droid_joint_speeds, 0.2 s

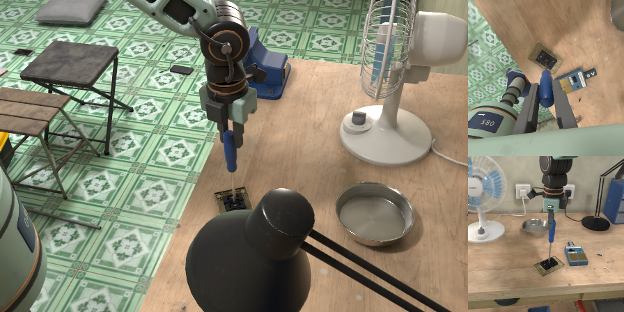R joints 19 35 -2 99 2 46 129, 557 -200 182, 0 0 -100, 48 -88 0, 19. Torso joints 249. Camera 269 -782 775, 32 65 -69, 87 -49 -5

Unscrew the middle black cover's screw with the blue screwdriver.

[0.00, 0.02, 0.00, 0.00, 0.00, -0.03, 0.00, 1.00, 0.000]
